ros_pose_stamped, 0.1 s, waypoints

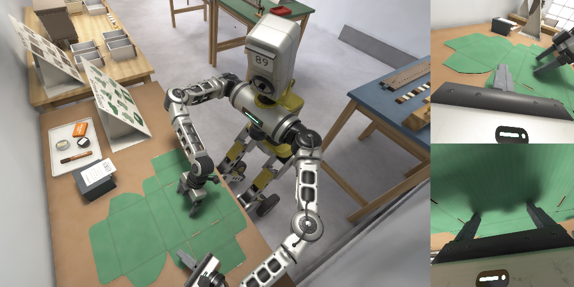R 494 62 18, 40 -5 -92, 12 99 0, 100. L 608 219 58, 24 -95 -20, -97 -24 0, 0. Base. Camera 622 379 806, -40 -47 -79, -79 62 3
right_pose: {position: {x: 0.4944, y: 0.0622, z: 0.0180}, orientation: {x: 0.061, y: 0.977, z: -0.013, w: 0.204}}
right_gripper: {position: 0.0996}
left_pose: {position: {x: 0.6076, y: 0.2189, z: 0.0576}, orientation: {x: 0.611, y: -0.477, z: 0.498, w: 0.389}}
left_gripper: {position: 0.0000}
base: {forward: 0.0000, left: 0.0000, turn_left: 0.000}

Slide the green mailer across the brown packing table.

right_pose: {position: {x: 0.4730, y: 0.0537, z: 0.0071}, orientation: {x: 0.063, y: 0.980, z: -0.012, w: 0.191}}
right_gripper: {position: 0.1000}
left_pose: {position: {x: 0.6078, y: 0.2191, z: 0.0578}, orientation: {x: 0.611, y: -0.478, z: 0.499, w: 0.386}}
base: {forward: -0.0001, left: 0.0000, turn_left: 0.000}
